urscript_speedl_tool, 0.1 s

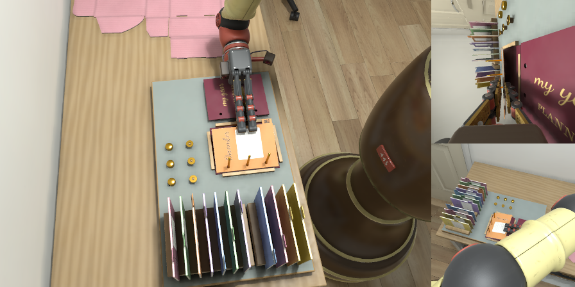R 85 737 394, 11 24 -96, -3 97 24, 8. Base. Camera 1555, 1 91 42, 100 -1 0

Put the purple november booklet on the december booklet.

speedl(in_tool([-0.004, -0.003, -0.080, 0.00, 0.00, 0.00]), a=5)
rq_move(238)
set_base([0.000, 0.000, 0.00])
